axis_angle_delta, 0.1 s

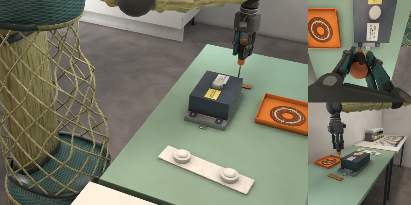R 834 99 1012, 0 0 -100, -96 28 0, 30. Camera 1088 -1362 1701, -32 78 -54, 92 40 3

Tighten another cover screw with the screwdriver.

position: -0.3 0.0 0.0; rotation: 0.00 0.00 1.00 25.0; gripper: 2.1
